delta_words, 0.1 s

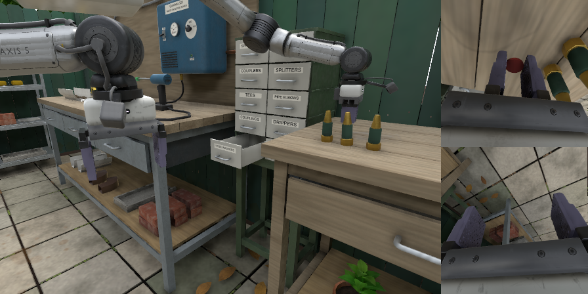R -152 138 372, 0 100 0, -88 0 -47, 94. L 403 142 765, 1 100 0, -58 1 -82, 23. Base. Camera 1084, 0 29 96, 100 1 0

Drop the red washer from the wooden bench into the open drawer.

R left 1 tipaway 0 L left 50 up 21 away 15 ccw 9 tipleft 1 close 8 B500500500
